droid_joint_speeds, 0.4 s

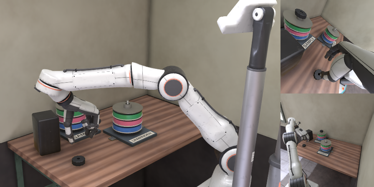R joints -44 35 62 -81 138 77, 555 313 107, 1 -1 -100, 1 -100 1, 62, tips 22 25 177, 34 108 178, 9 108 178, -14 57 94, -30 55 85. Torso joints 320. Base. Camera -502 1082 757, 65 -68 -34, -71 -70 2

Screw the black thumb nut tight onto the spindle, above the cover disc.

[-0.09, 0.11, 0.10, 0.25, -0.24, 0.37, 0.55, 0.000, 0.000, 0.000, 0.000, 0.000, 0.000, 0.000, 0.000, 0.000, 0.000, 0.000, 0.000, 0.000, 0.000, 0.000, 0.000, 0.000, 0.000, 0.000]
